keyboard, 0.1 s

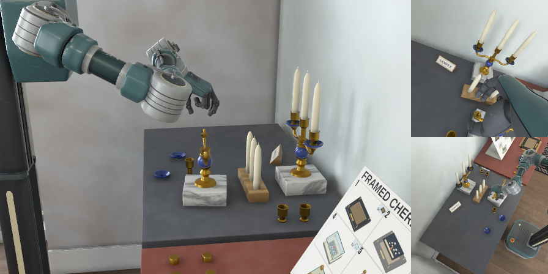R -17 429 1420, 2 98 22, 99 0 -12, 45, tips 15 17 125, 24 77 125, 6 77 125, -10 41 66, -22 39 60. Base. Camera 671, 0 34 94, 100 1 0

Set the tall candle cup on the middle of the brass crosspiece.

> a7 f18 w5 k2 e2
